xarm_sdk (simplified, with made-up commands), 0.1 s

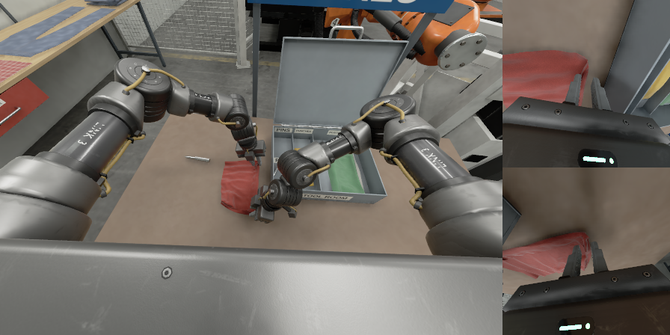R 320 3 865, 4 41 -91, -100 9 0, 20. L 534 -5 866, -2 -26 -97, -9 -96 26, 20. Base. Head 2 58. Camera 119 3 1492, 53 2 -85, 4 -100 0
right.set_servo_cartesian([320.3, 2.8, 864.7, 180.0, 24.1, -95.0])
right.set_gripper_position(155)
left.set_servo_cartesian([534.5, -5.3, 866.4, 165.1, 0.0, -5.1])
left.set_gripper_position(154)
base.move(0.0, 0.0, 0.0)
head.move(2.1, 58.0)

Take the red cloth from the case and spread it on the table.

right.set_servo_cartesian([320.7, -2.3, 880.5, 179.9, 24.1, -95.0])
right.set_gripper_position(178)
left.set_servo_cartesian([534.6, -3.3, 882.3, 165.2, 0.1, -5.1])
left.set_gripper_position(178)
head.move(2.2, 58.1)
